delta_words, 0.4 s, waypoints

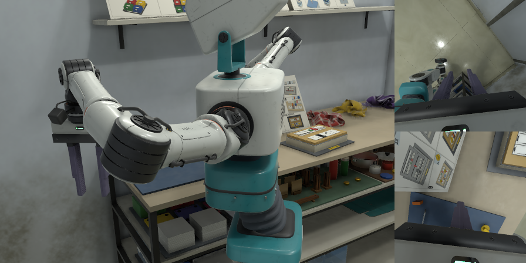R 216 541 1714, 1 100 0, 58 0 -81, 0. L -247 379 778, 0 100 0, -99 0 13, 44. Base. Camera 634, -1 31 95, 100 4 0

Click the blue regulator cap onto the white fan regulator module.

R left 148 near 21 tipaway 0 L right 0 B500500500
